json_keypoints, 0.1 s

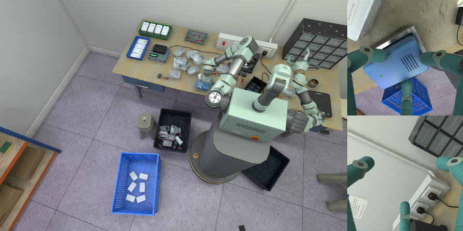R 601 -263 329, 100 -4 -2, -2 5 -100, 100, tips 0 -58 147, 50 29 146, -51 29 147. L 361 303 60, 3 -2 -100, 10 -99 2, 54, tips 0 32 138, 33 -17 139, -32 -15 139. Base. Camera -489 249 1275, 38 16 -91, 32 -95 -2
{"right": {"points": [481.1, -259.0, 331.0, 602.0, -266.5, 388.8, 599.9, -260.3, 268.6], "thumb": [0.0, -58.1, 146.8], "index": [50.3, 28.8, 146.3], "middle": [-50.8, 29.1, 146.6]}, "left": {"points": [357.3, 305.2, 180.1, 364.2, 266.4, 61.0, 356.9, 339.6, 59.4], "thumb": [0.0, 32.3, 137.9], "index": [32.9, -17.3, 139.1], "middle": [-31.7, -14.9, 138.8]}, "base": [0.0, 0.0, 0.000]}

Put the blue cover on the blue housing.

{"right": {"points": [481.1, -258.8, 331.0, 602.0, -266.2, 388.8, 600.0, -260.3, 268.8], "thumb": [0.0, -58.4, 146.7], "index": [50.4, 29.1, 147.1], "middle": [-51.1, 29.3, 147.0]}, "left": {"points": [356.9, 305.8, 178.1, 363.3, 273.8, 59.0, 357.6, 332.0, 57.4], "thumb": [0.0, 26.3, 135.9], "index": [20.9, -12.3, 136.1], "middle": [-20.6, -11.9, 135.8]}}
